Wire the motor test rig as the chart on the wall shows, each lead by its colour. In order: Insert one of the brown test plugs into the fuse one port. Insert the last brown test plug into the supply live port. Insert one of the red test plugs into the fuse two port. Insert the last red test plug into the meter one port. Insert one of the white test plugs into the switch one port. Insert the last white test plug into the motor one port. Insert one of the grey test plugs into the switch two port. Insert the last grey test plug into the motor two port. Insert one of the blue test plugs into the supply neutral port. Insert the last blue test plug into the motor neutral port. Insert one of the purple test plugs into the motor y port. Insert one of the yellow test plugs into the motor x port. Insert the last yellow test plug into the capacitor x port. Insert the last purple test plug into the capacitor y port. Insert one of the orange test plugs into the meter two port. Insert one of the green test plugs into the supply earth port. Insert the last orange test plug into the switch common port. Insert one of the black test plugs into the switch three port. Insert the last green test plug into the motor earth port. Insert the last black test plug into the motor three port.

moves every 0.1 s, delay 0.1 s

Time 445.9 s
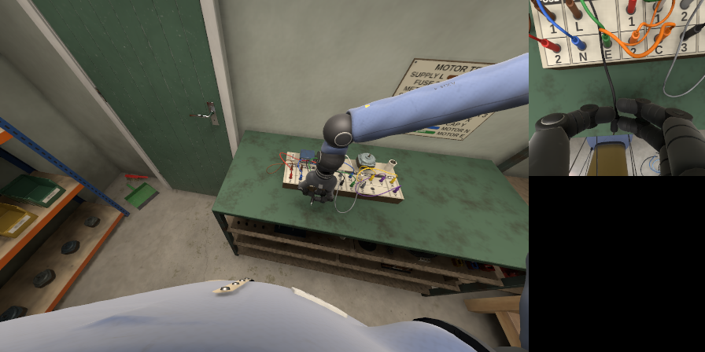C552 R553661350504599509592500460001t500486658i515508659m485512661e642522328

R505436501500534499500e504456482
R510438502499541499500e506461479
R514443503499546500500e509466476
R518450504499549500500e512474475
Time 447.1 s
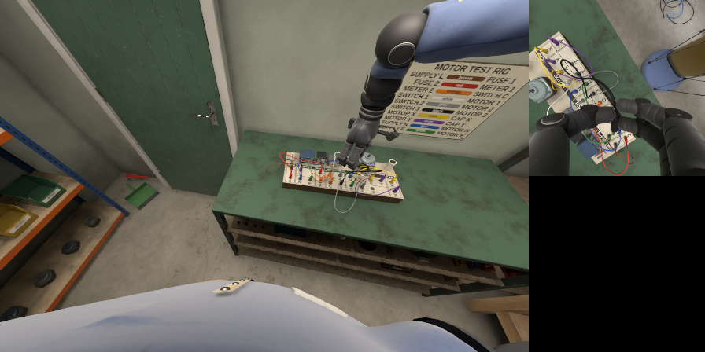C552 R580618355506599488414500449001t500486658i515508659m485512661e654493302

R526499505494549497500
R526500505492546498500e521526491
R524499505491543500500e522527489
R524499504490542501500e524525484
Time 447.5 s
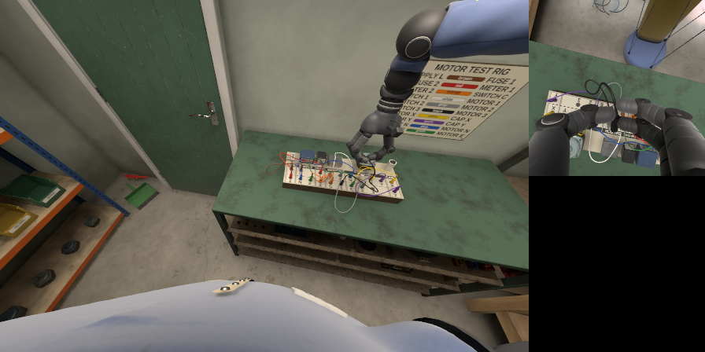C552 R592617357494597476402499519001t500486658i515508659m485512661e663502297

R525499503490545503500e528527476
R527499503489548506500e535535466
R527499503490547509500e538538456
R526500502492544511500e537539449
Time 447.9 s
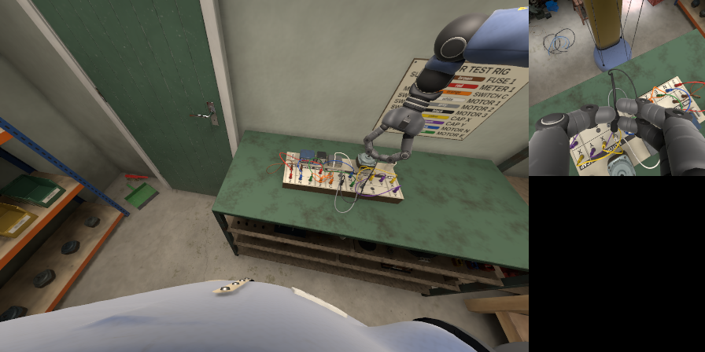C552 R603617359466591474439499579001t500486658i515508659m485512661e677515282

R523500501495540511500e535540443
R520499501497537511500e532540438
R518500500499535512500e528540433
R516501500501532512500e523538432
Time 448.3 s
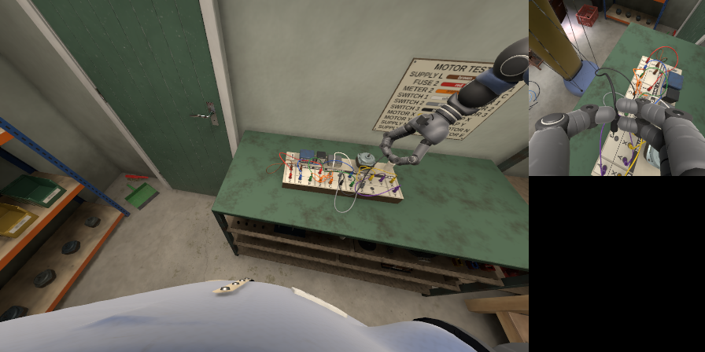C552 R612618361442581497493499600001t500486658i515508659m485512661e690532256

R516501499502532512500e517536430
R515503499503532512500
R514506499506531511500
R513510499507531511500
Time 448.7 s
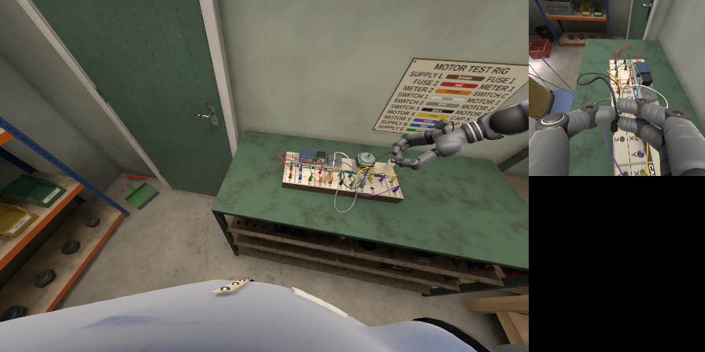C552 R620620362435570530541499591001t500486658i515508659m485512661e695547226

R512513499509532511500
R511519500512533511500
R509524499514534511500
R506527499514530509500
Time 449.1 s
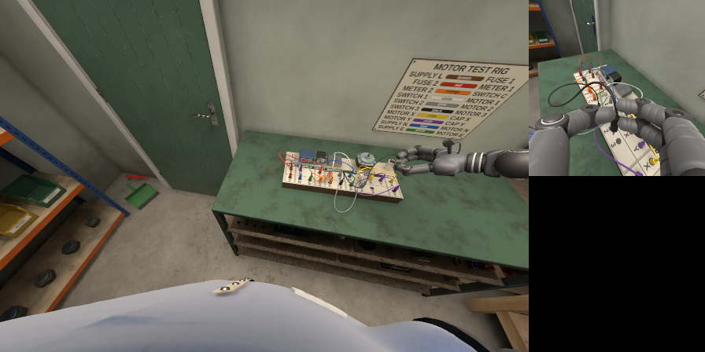C552 R626628364449552569579498561001t500486658i515508659m485512661e694556200

R503529498514523507500
R501530499513518505500
R500531500513516504500
R498539501512512504500
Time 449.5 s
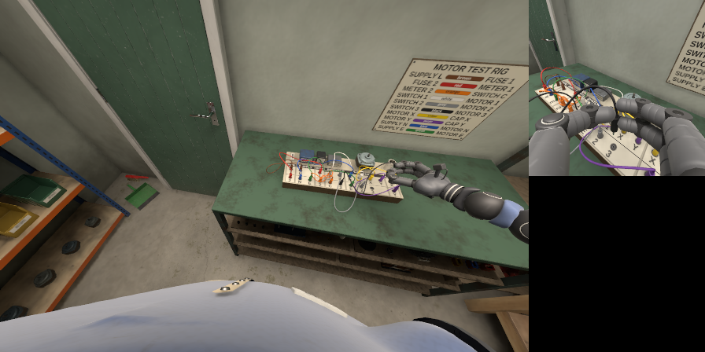C552 R629641364469534589594497534001t500486658i515508659m485512661e694558200

R497545502511508503500e506511556
R496540506509504502500e504512556
R495530509e501512547
R493522507e499513531
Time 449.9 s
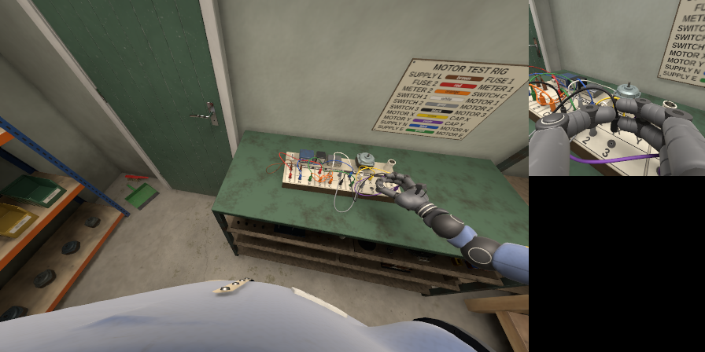C552 R629659366474522594596497528001t500486658i515508659m485512661e695563221

R495510505
hold
R498499500
hold
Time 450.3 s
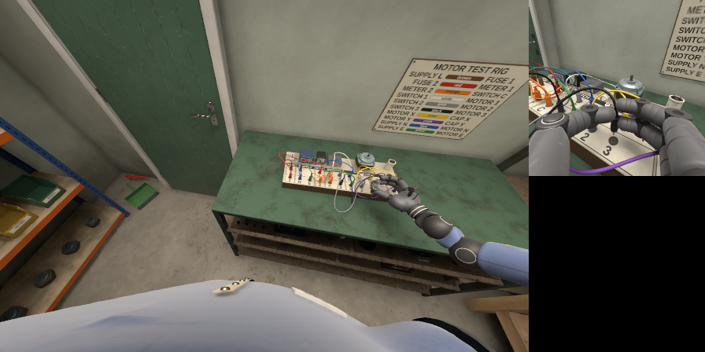C552 R628662368474522594596497527001t500486658i515508659m485512661e695565225

hold
hold
hold
R499498500
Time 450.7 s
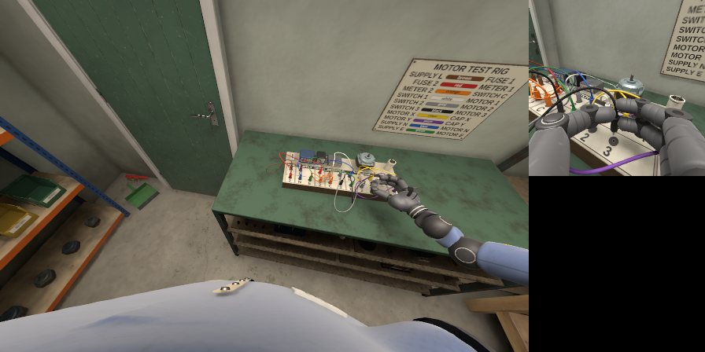C552 R628662368474522594596496527001t500486658i515508659m485512661e695565225

hold
R499498500
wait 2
R500504497501501501500e500505500
R501510496501501502500e499511500
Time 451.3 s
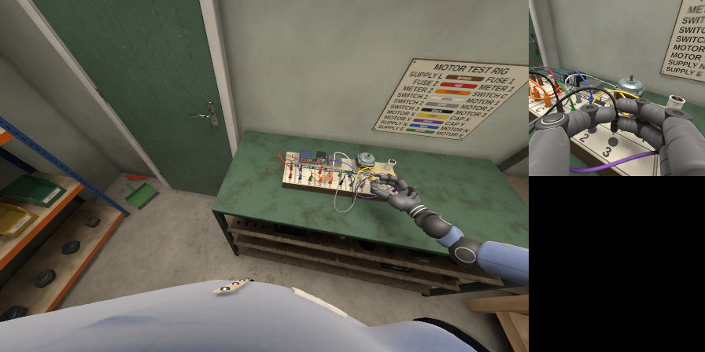C552 R628663368475522594596497527001t500486658i515508659m485512661e695566225

R501509498e499510500
R499505501e499507503
R498503502e499506504
R498503502e499506503
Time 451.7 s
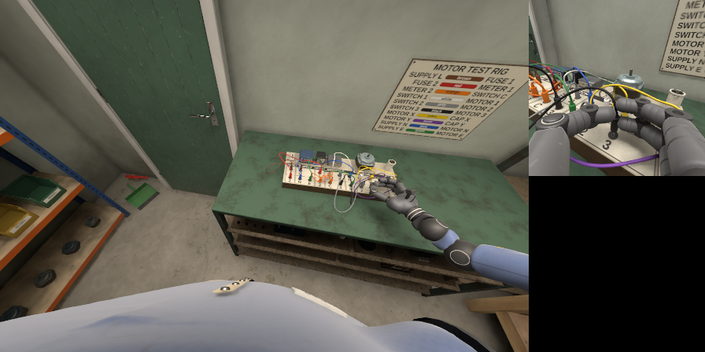C552 R629667368475521595597498526001t500486658i515508659m485512661e695570226

R498502502e499506502
R499503500e499506501
R500502499e499505500
R500503499e500503499
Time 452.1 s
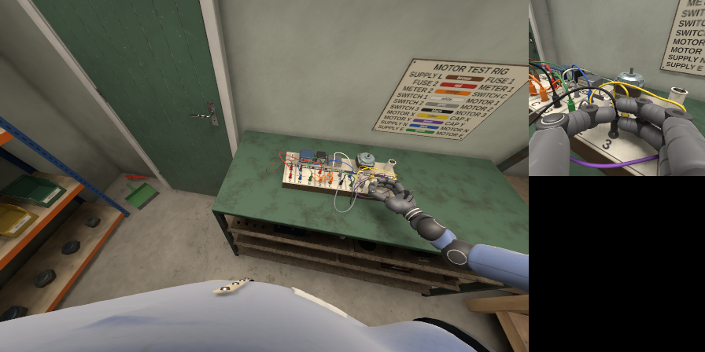C552 R628668369475521595597498526001t500486658i515508659m485512661e695571225

Re500503498
hold
R499501499
hold
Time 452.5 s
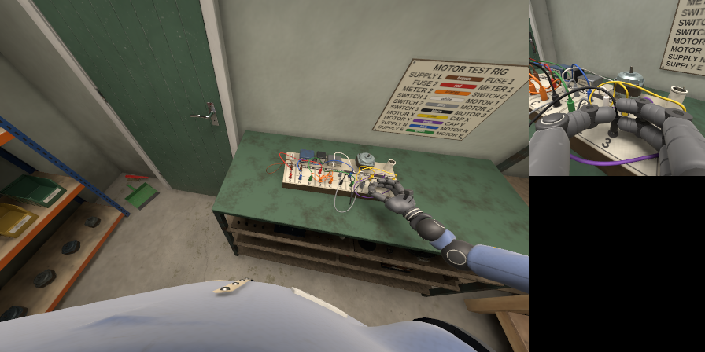C552 R629668369475521595597498526001t500486658i515508659m485512661e695572225

Rt500507496i500496498m500492496
Rt500512493i500492495m500488493
R499502499t500515491i500490494m500486492
R499504499
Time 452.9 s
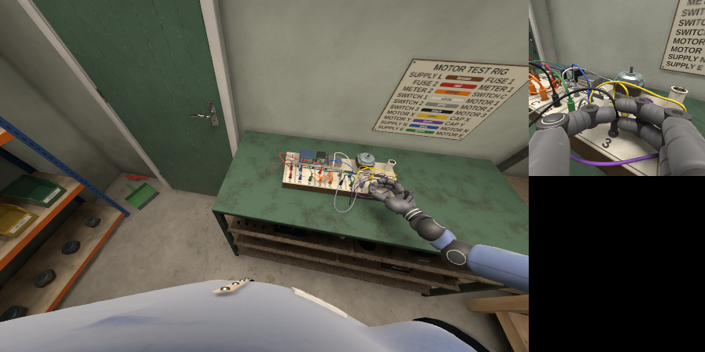C552 R629668369475521595597498526000t500487658i515506658m485512660e695572225

R499506499i500491495m500485492
R499507499
R499508498
R499508499
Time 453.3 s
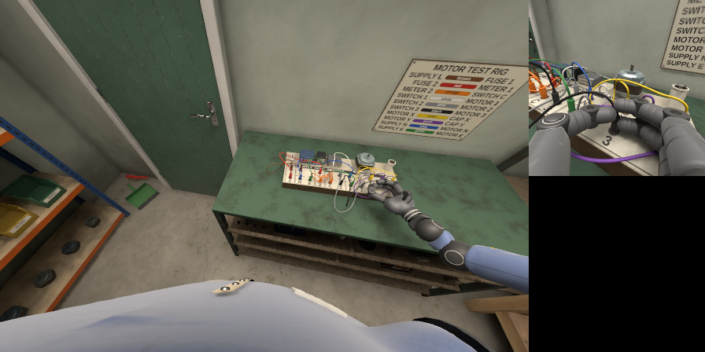C552 R629670369475521595597498526000t500488658i515505658m485512660e695573226

R499506500
R499505499
R500505498
hold
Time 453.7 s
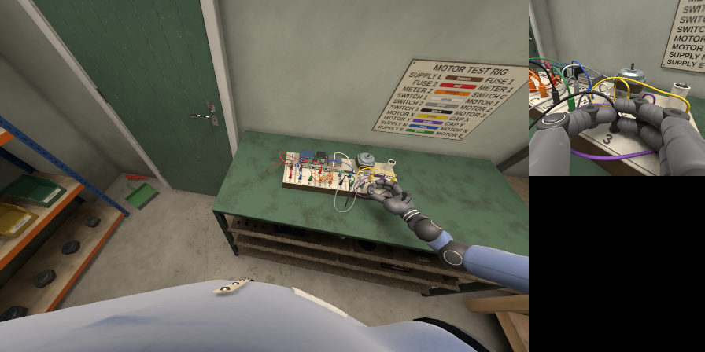C552 R629671369475521595596498526000t500488658i515505658m485512660e695574227

hold
R500502498t500512492i500494496m500487494
R499499498t500504496i500502499m500496497
R500499498t500494500i500512501m500505499
R500499497t500491501i500515502m500509500
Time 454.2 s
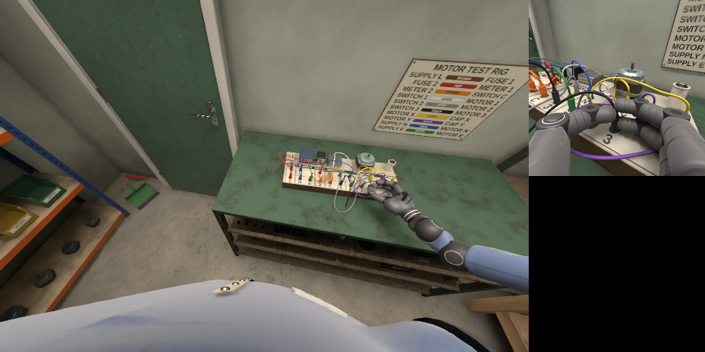C552 R628670369475521594597498526002t500486658i515508658m485513660e695573226

Rt500490502i500515502m500509500
R499497497t500493501i500508501m500508501
Rt500498500i500503500m500506500
hold
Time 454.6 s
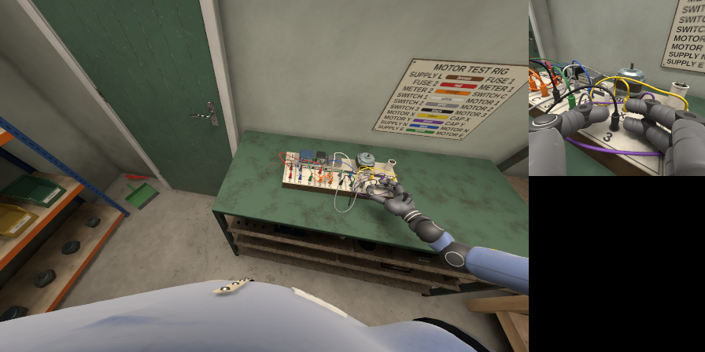C552 R628670368475521594597498526022t500477659i515521660m485521660e694573225

Ri500499500m500503500
hold
Rm500500501
Rt500495500i500505500m500505500
R500498496t500486501i500514500m500515500
R501496491t500484506i500519509m500525509
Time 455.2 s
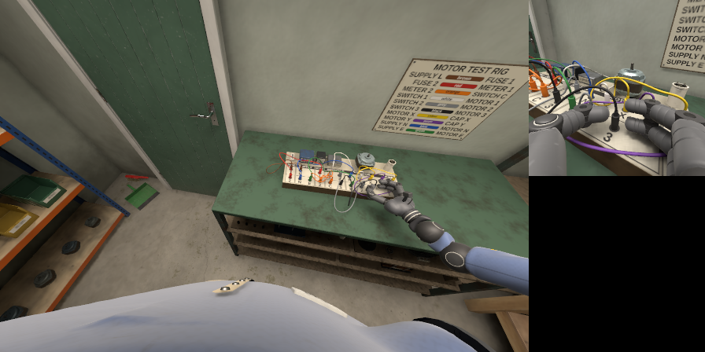C552 R628670367475521595596498526026t500475659i515523660m485525660e694573225

R504492482t500487507m500525510
R506488473t500493506i500509507m500519509
R508479463m500510504
R509469457499499499500m500504502
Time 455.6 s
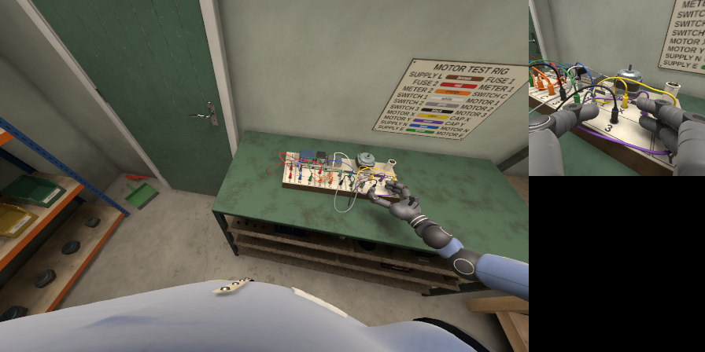C552 R631667358475521594597498526063t500460666i515540669m485551670e695567212

R507463457497499499500m500494500
R505459460496500499500m500489498
R502457463495500498500t500498500m500488497
R500456466493499498500m500493498
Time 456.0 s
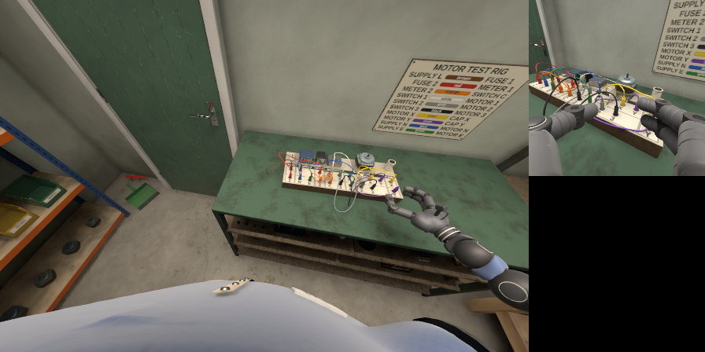C552 R634651340476526593597498526061t500460667i515540669m485546670e690552184

R500456467492499498500
R500455466492499498500m500499500
R499459468492499498500m500499500
R499469475494499499500
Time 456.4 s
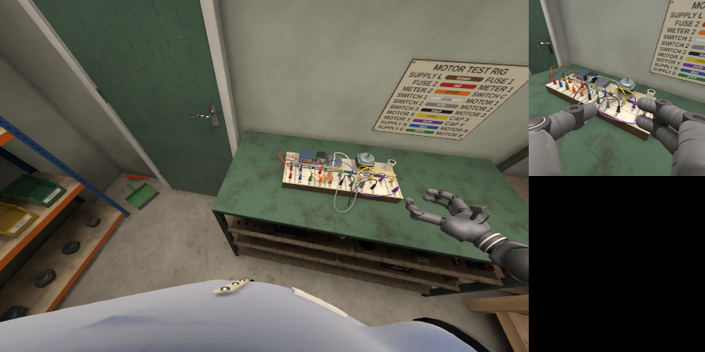C552 R635632325477538590597498526061t500458667i515540669m485541669e679536158

R499481486496499499500
R500491495
hold
hold
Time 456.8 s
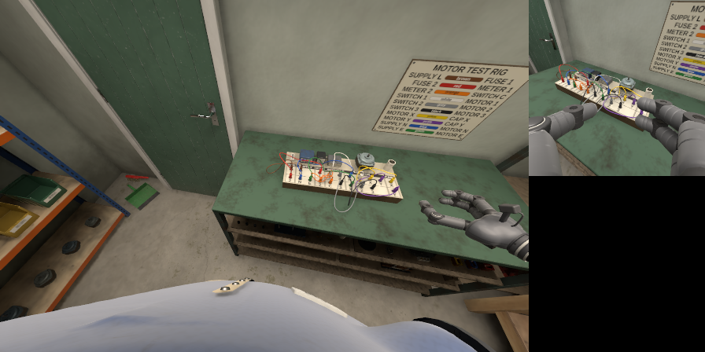C552 R635625319477543588596498527060t500458667i515540669m485541669e675532152

hold
hold
hold
R498499500
R498499501
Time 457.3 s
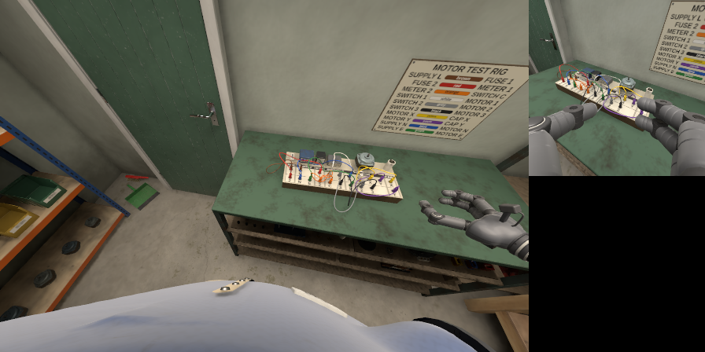C552 R635625320477542587596498527060t500458667i515540669m485541669e675532152

hold
hold
hold
hold
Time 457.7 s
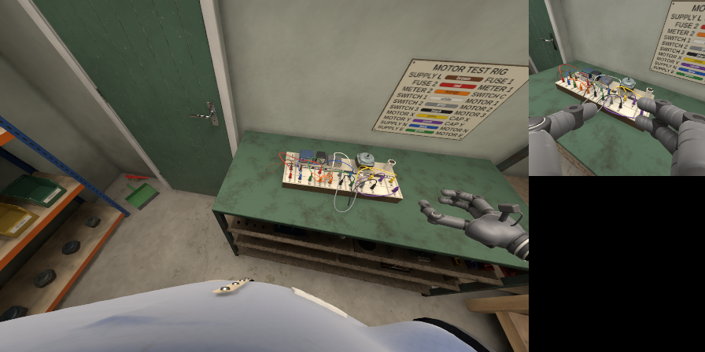C552 R635625320477542587596498527060t500458667i515540669m485541669e675532152

hold
hold
hold
hold
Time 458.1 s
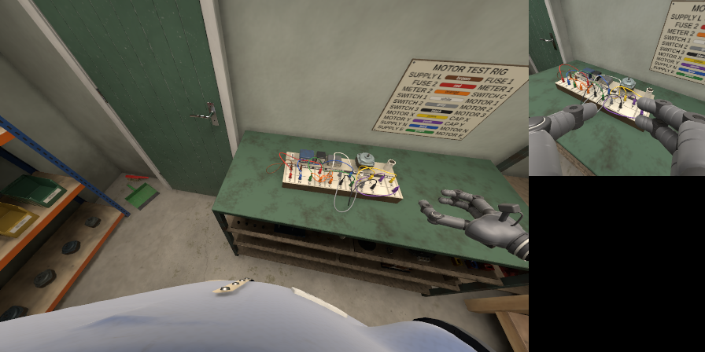C552 R635625320477542587596498527060t500458667i515540669m485541669e675532152

hold
hold
hold
hold
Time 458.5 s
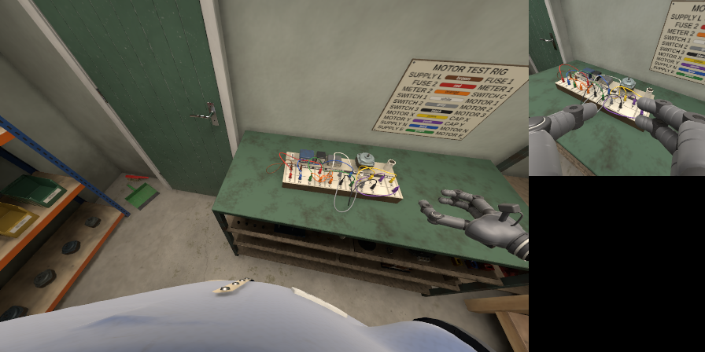C552 R635625320477542587596498527060t500458667i515540669m485541669e675532152

done
